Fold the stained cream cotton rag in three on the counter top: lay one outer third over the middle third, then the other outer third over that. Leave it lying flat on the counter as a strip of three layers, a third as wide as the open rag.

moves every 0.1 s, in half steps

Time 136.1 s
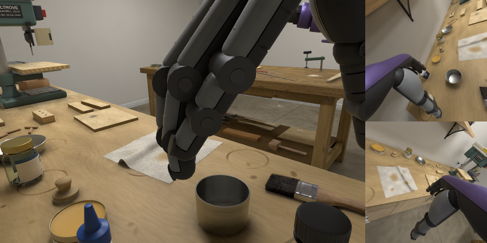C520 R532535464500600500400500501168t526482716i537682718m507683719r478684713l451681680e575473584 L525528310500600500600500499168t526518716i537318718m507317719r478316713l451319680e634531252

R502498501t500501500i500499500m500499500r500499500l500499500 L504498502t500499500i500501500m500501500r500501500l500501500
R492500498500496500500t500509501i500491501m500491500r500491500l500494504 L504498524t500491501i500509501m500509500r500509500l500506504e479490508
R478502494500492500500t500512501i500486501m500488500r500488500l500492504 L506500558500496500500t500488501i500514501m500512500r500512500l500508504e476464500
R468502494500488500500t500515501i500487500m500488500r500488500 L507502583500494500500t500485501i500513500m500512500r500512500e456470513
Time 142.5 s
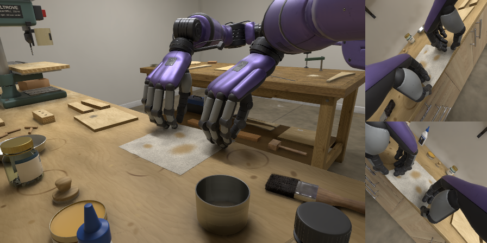C520 R495575460501600504446503416021t529568711i536611716m507619717r478623713l452626691e576505587 L535575422501600501595498530022t528433711i536390717m507380717r478379713l452375691e571490311

R537506529494508499500t498476506i501510503m500501502r500499500l500499500 L531506514498510504500t498520507i500491503m500495503r500502500l500502500
R535506525496508500500t498474507i501513504m500504503 L525506512497508501500t498520504i500489502m500499502r500499500l500499500
R527506522498506499500t498479505i500512503 L523508508499508497500t500507501i501492502m500501502
R516508514i500507501m499502501 L517508501
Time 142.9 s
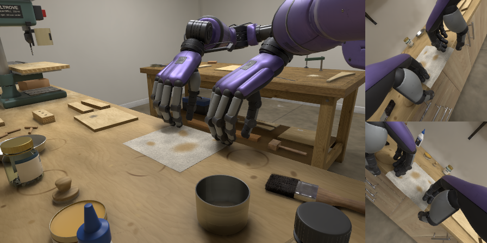C520 R501574465497600499441497419053t526544718i537624720m507622720r478622713l452626691e582508598 L539574424498600499597502525054t526457718i537376720m507378719r478378713l452374691e571490313

R505504509 L512504497
R500490504i501500500 L508490497e503496493
R504478502501500498500t500498500m500501500r500501500l500501500 L504480506500500500500t500501500m499499500r500499500l500499500e498490504
R513486495488500507500i500499500e513520515 L492488532495500515500i500501500e481498544
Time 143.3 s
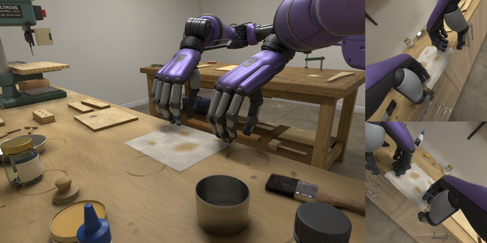C520 R501572465498600497441496419056t526542718i537624720m507623720r478623713l452626691e583507599 L539572424496600500597504524055t526458718i537375720m507378720r478377713l451374691e571488312

R521506492477500516500i499498499m501500499e529544536 L487506551493500525500i500502499m500499499e474510578
R515512501483500512500 L491510542494500517500
Ri500499500 L499506515497500505500i500502500
L502498496
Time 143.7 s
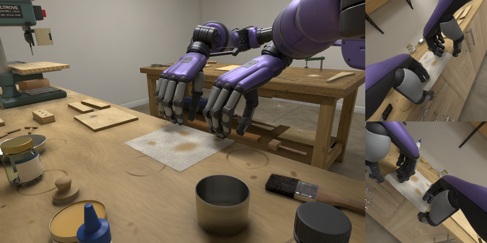C520 R503573464490599487442484420056t526541718i537623719m507623719r478623713l452627691e588512607 L536574430486599495596515524055t526458718i537377720m507377719r478377713l452374691e567489324

R505498494
hold
hold
hold
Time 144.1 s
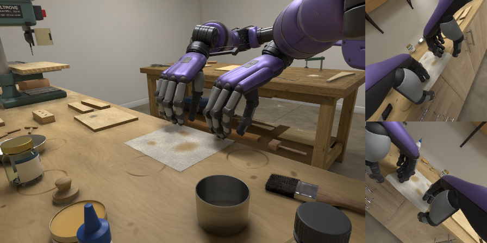C520 R503574464491599488442485420056t526541718i537623720m507623719r478623713l452627691e588512606 L537574430486599496596514524055t526458718i537378720m507377719r478377713l452374691e567489323

L504498502
hold
hold
hold
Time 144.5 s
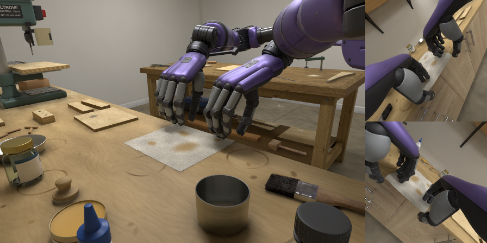C520 R503573464491599488442485420056t526541718i537623720m507623719r478623713l452627691e588512606 L537574431486599496596514524055t526458718i537378720m507377719r478377713l452374691e567489324

R504500500497500501500t500499500i500501500m500501500r500501500l500502500 L504500500498500504500
R502502501487500509500t500497500i500502500m500503500r500503500l500503500 L504502502497500516500t500503500i500497500m500497500r500497500l500497500e495472524
R502508505475500519500i500503500r500503500l500503500 L505508503493500530500t500504500i500496500r500496500l500496500e490440559
R505514509469500523500l500502500 L508512502489500537500m500497500e485434584
